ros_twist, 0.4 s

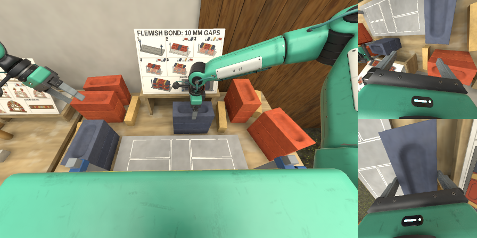R 525 -80 194, 0 0 -100, 100 0 0, 102. L 456 403 349, 0 -45 -89, 28 86 -43, 110. Base. Head -1 56. Camera 128 1 689, 56 -1 -83, -1 -100 0

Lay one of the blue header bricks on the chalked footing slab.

right_twist: {linear: {x: 0.000, y: 0.000, z: 0.000}, angular: {x: 0.00, y: 0.00, z: 0.00}}
right_gripper: {position: 0.092}
left_twist: {linear: {x: 0.058, y: -0.232, z: -0.020}, angular: {x: 0.02, y: -0.12, z: -0.57}}
left_gripper: {position: 0.110}
cmd_vel: {linear: {x: 0.000, y: 0.000}, angular: {z: 0.000}}
head: {pan: 0.00, tilt: 0.00}
